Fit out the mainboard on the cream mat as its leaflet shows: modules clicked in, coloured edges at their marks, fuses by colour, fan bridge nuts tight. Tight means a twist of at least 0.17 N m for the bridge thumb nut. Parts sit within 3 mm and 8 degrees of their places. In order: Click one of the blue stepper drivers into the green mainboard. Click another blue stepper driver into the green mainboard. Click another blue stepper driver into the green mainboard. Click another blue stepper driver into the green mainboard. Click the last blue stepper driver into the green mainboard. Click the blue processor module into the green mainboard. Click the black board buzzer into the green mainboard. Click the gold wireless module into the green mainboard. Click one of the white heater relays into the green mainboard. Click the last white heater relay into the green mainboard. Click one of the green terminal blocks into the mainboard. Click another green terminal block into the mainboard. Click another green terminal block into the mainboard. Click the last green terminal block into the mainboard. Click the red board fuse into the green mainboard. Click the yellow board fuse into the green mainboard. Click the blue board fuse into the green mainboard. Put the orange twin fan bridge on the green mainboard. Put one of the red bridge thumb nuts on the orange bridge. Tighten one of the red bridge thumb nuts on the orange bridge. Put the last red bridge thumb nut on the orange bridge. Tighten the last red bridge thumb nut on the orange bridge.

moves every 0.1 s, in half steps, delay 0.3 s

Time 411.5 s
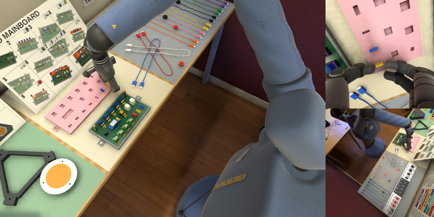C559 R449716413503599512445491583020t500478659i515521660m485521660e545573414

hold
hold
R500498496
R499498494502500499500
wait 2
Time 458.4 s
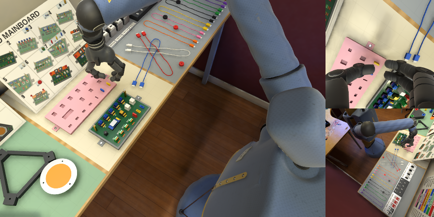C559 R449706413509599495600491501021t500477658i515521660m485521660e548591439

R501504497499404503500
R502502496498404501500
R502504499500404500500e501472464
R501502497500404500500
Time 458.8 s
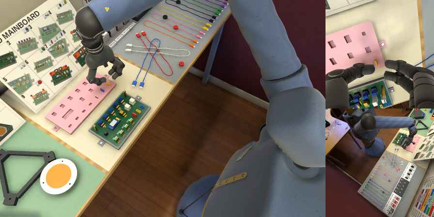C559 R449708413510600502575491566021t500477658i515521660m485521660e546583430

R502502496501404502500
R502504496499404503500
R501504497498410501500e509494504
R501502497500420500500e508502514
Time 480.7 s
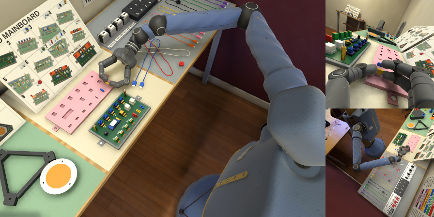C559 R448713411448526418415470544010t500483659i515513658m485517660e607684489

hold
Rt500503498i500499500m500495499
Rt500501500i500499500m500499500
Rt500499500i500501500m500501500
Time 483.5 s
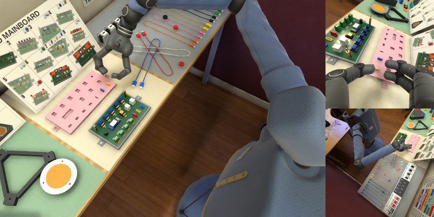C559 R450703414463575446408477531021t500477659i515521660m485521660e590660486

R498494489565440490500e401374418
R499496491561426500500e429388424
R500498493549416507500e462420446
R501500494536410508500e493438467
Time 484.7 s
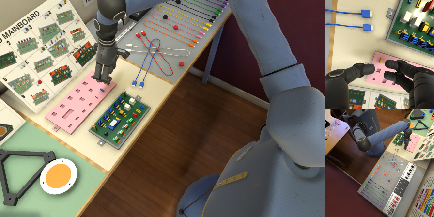C559 R449703413488599492479489403021t500477659i515521660m485521660e561610461

R499504498500408500500
R499502498500408500500
R498504497500406500500e467472462
R499504498500406500500
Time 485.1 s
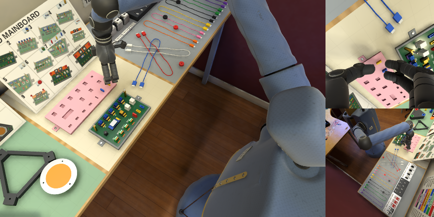C559 R449704413496599485544488411021t500477659i515521660m485521660e558608459

R500502496502408499500
R500504496502408499500e464464447
R498504497500408500500
R498502497500406500500
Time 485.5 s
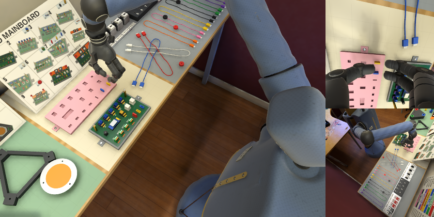C559 R449706413506599485591488460021t500477659i515521660m485521660e552602451

R501504497501404502500e473460441
R501504494501402502500
R502502496500402500500
R500504496500402500500
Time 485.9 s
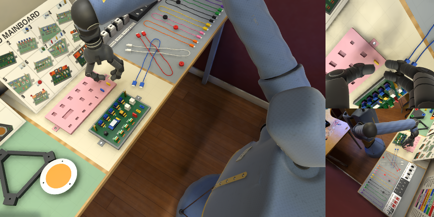C559 R449707413514599492596488526021t500477659i515521660m485521660e545594439

R501504497500404500500
R502504496500404500500e497462454
R502502496501404502500
R502502496501402502500
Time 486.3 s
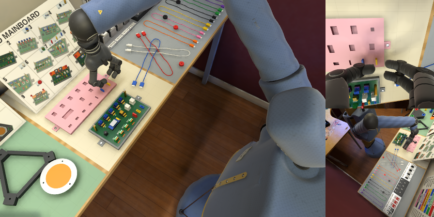C559 R449708413515599503555489583021t500477659i515521660m485521660e542585427

R501504497500406500500e512480485
R501502497500416500500
R502502496500430500500
R502500496500452500500
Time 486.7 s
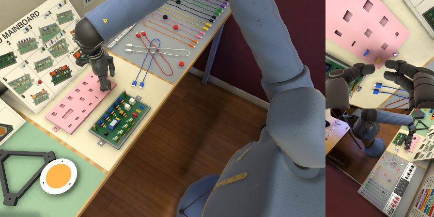C559 R449710413509599512487489599021t500477659i515521660m485521660e543577419

R501500497500472500500
hold
hold
hold
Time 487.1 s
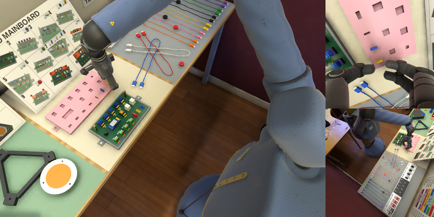C559 R449710413503599515445490583021t500477659i515521660m485521660e546573416

R501504497
R501512497498502501500
R499516498
R500516500500502500500
R500512500
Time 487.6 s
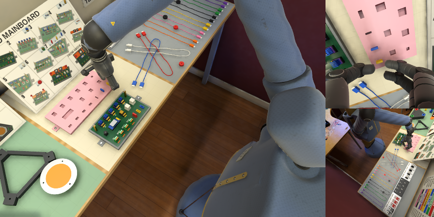C559 R449711413503599515443490582021t500477659i515521660m485521660e546573416

R502508499
R501504497
R501502497
hold
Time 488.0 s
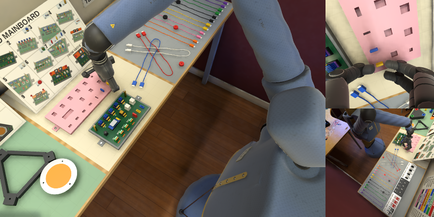C559 R449715413503599514444490582021t500477659i515521660m485521660e545575418

hold
hold
R501498497498500497500
R499498498496500493500t500504500i500496500m500496500
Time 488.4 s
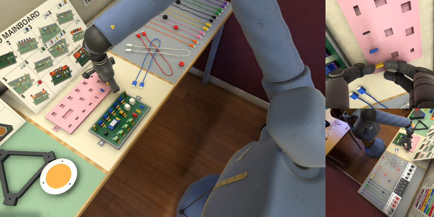C559 R449716413503599514444490582021t500477659i515521660m485521660e544575418

Rt500505500i500495500m500495500
Ri500495500m500495500
Rt500504500i500495500m500495500
Rt500498500i500500499m500495500
Rt500498499i500500499m500495500
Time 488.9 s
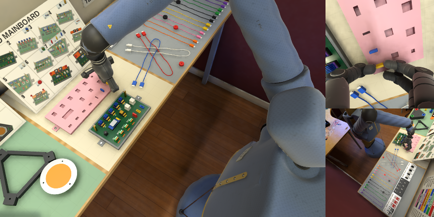C559 R449716413506599512444494583015t500481659i515519660m485518660e543576418

Rm500495500
Rm500495500
Rt500503499m500500499
Rt500505499i500497499m500499499
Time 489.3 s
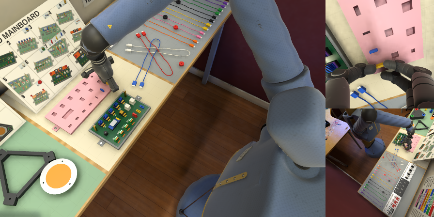C559 R449716413506599512444493583012t500480659i515517660m485512660e543576418

Ri500496499m500499499
Rt500504499
R501496497i500495498
R501486497m500499499
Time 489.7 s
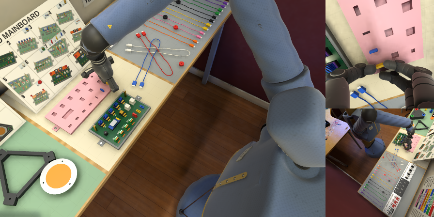C559 R449716413506599512444493583009t500482658i515517660m485509660e543576418

R502474496
R509454492t500504498
R519440481502500503500
R538434462504502507500
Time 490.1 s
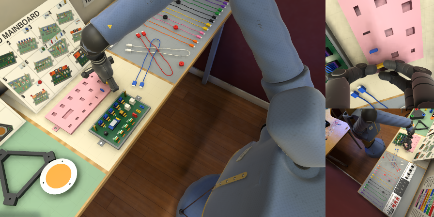C559 R449715413506599512444494583007t500483659i515517660m485508659e543576418

R555442444505502508500
R567458434506502510500
R573472428507502512500
R574486426508502514500
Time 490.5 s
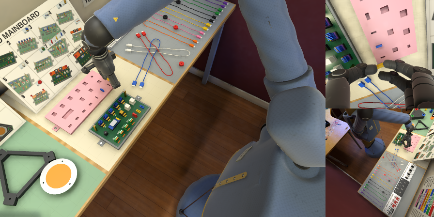C559 R453704409503599513445491583007t500483658i515517660m485507658e551569416

R574500426507502512500e544474491
R572516427506502510500e522496510
R570526430506502510500e504516528
R554542447505500508500e486520523
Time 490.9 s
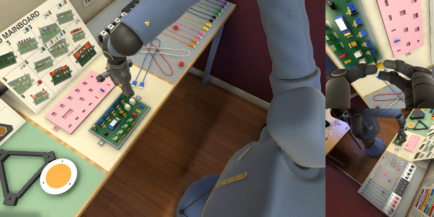C559 R468698395494598519447481583006t500483658i515517660m485507658e565561415

R536548463503500505500e473514505
R520542478501500502500e473514503
R508528490e481514507
R502512496e491510508
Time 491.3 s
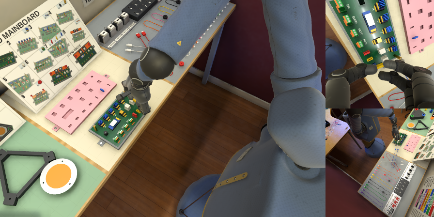C559 R481704381486596524450472582006t500483658i515517660m485507658e567561417

R502502499e497504507
hold
hold
hold
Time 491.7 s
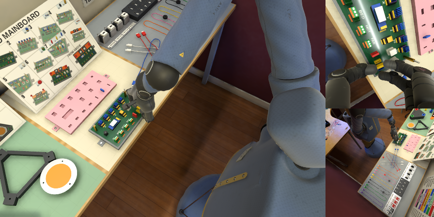C559 R484710379485596525450471582006t500483658i515517660m485507658e562563417

R501498497
R500498496
hold
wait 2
R501502497500502504500
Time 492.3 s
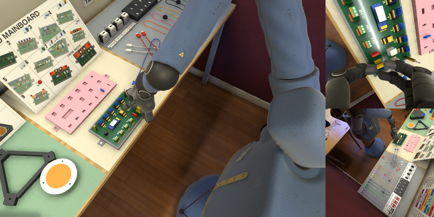C559 R484711378486596525450471582006t500483658i515517660m485507658e562563417

R500506496501502506500
R500506496501500506500
R498502497502500503500
R499500498
hold
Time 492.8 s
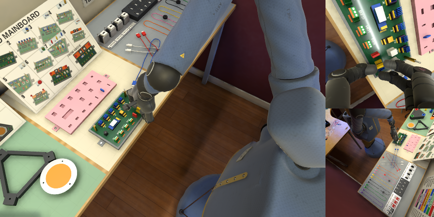C559 R484711378484595525452470582006t500483658i515517660m485507658e562564417

hold
hold
hold
R503498498
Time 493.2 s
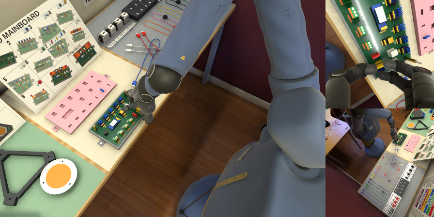C559 R483712378482595526452469582006t500483658i515517660m485507658e561564416

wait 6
R501500497
hold
R499500498
hold
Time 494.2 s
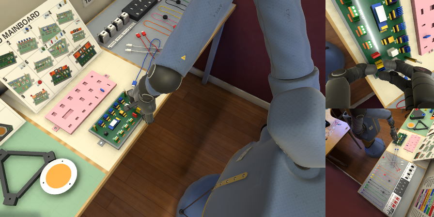C559 R484712378482595526452469582006t500483658i515517660m485507658e561564417

hold
R501498497
hold
Rt500503499i500494497m500499500
hold
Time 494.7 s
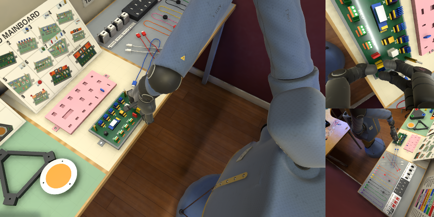C559 R484712378482595526452469582006t500483658i515517660m485507658e561564417

R502498496499498498500
R502498496497498495500
R501498497496500493500
hold
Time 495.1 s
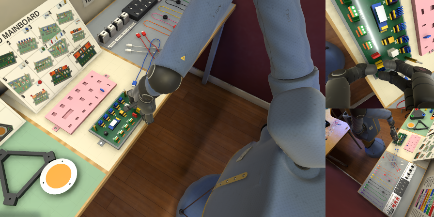C559 R484712378482595526452469582006t500483658i515517660m485507658e561564417

hold
hold
R499498498501500502500
R500498500502500503500
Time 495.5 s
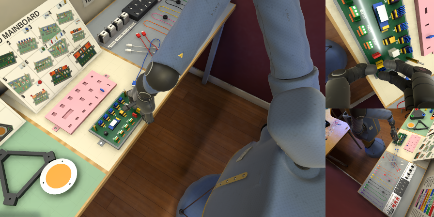C559 R484712378485596524451472582006t500483659i515517660m485507658e561565418

R502498499502500503500
R501500497502500503500
R501500497503500505500
R501500497504500507500i500495498
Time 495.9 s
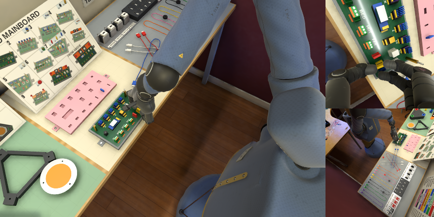C559 R484712378484596524451471582006t500483659i515517660m485507658e561565418

hold
hold
hold
hold
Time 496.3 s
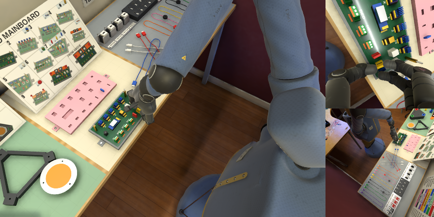C559 R484713378481595526452468582006t500483659i515517660m485507658e561564417

R501498497498500497500
R499498498496500493500
R499500498495500492500
R499500498494500490500
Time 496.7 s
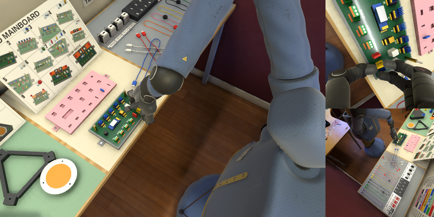C559 R484713378480594527452467581006t500483659i515517660m485507658e561564417

R499498498494500490500
R499498498496500490500
R499500498499500494500
hold
